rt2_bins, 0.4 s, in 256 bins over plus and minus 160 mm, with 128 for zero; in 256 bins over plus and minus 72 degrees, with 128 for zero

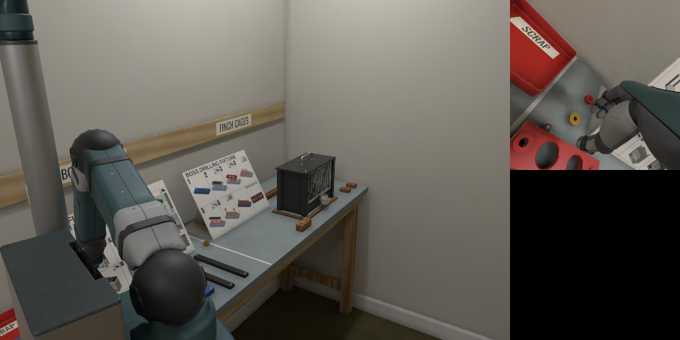R 65 617 70, 12 0 -99, -14 99 -2, 46, tips 15 16 125, 21 77 126, 4 77 125. Base. Camera -170 -535 798, 57 76 -31, 79 -61 -2

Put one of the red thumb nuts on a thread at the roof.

0 115 182 108 128 128 131 133 128 128 128 128 128 128 128 128 128 128 128 128
